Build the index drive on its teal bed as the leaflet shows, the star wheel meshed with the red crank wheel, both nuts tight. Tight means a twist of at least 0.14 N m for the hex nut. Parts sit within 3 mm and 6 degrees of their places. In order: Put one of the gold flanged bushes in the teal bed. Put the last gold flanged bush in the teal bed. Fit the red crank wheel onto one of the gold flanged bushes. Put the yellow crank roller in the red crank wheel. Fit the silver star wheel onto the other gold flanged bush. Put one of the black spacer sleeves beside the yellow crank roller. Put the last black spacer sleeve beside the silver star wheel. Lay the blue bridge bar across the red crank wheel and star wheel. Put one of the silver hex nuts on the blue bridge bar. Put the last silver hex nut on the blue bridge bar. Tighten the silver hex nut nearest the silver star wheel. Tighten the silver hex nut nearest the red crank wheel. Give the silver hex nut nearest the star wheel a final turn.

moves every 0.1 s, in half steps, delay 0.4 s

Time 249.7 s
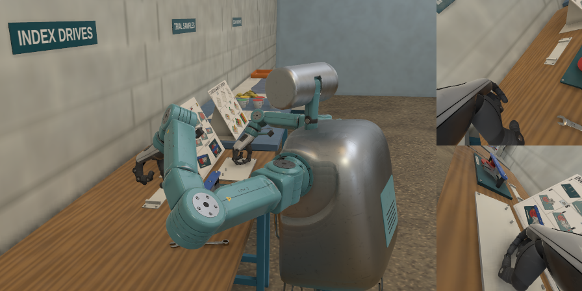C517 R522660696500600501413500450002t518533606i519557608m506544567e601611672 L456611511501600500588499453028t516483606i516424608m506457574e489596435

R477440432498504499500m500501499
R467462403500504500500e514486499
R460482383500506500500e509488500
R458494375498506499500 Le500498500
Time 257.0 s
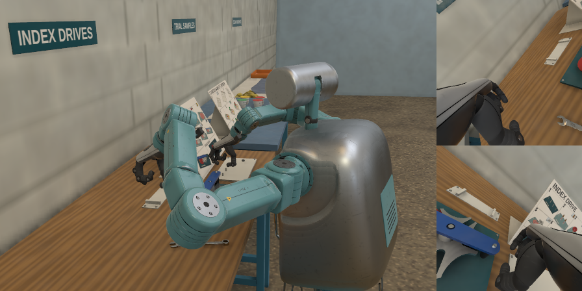C517 R503641637501600500415500553020t517522606i517571608m506543574e581596670 L456611511501600500588500453028t516483606i516424608m506457574e489596435

R539514621502504501500
R539514621502504501500
R539516618500504500500
R537514613500504500500
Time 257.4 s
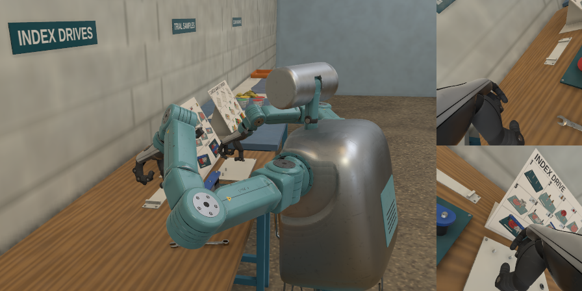C517 R511644663501600500416501555020t517522606i517571608m506543574e601599672 L456611511501600500588499453028t516483606i516424608m506457574e489596435

R534512602
R525510578502502501500
R517508551
R507504525
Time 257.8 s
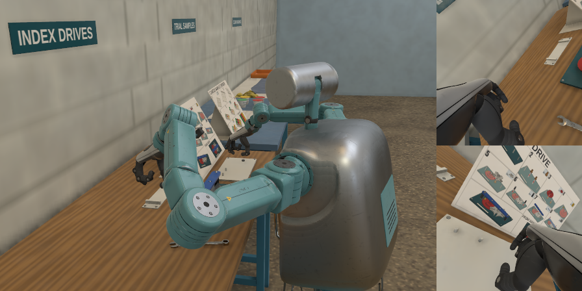C517 R519647689501600499418501557020t517522606i517571608m506543574e612601671 L456611511501600500588499453028t516483606i516424608m506457574e489596435

R502500508
hold
hold
hold
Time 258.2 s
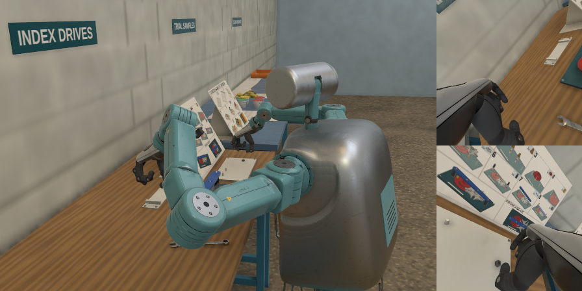C517 R525650707500600499419501558020t517522606i517571608m506543574e614602671 L456611511501600500588499453028t516483606i516424608m506457574e489596435

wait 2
R499510497t501505500i501495500
R498524495
R498540495i501495500
R500550496i500495500
